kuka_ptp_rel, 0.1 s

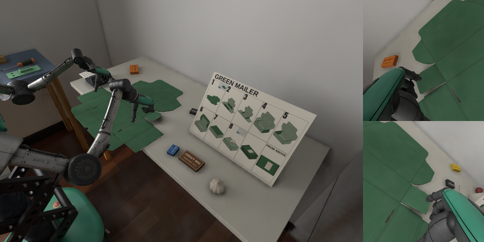R joints 48 29 -32 97 27 -88 31, 591 -184 869, -8 -2 -100, 100 -2 -8, 72, tips 15 -12 123, 15 106 124, 6 43 75, -10 40 67, -22 39 60. L joints 44 20 -24 95 19 -90 23, 597 174 867, -9 3 -100, -100 1 9, 71, tips 15 12 123, 15 -105 124, 6 -43 75, -10 -40 66, -21 -39 60. Torso joints 225. Base. Camera 189 -817 1477, 54 52 -66, 69 -72 1

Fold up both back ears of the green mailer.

R: PTP_REL {A1 -1.78, A2 1.95, A3 3.61, A4 -0.06, A5 4.32, A6 1.78, A7 -1.71}
R: GRIP(71.5)
L: PTP_REL {A1 -1.22, A2 1.51, A3 3.84, A4 -0.22, A5 4.28, A6 1.03, A7 -1.91}
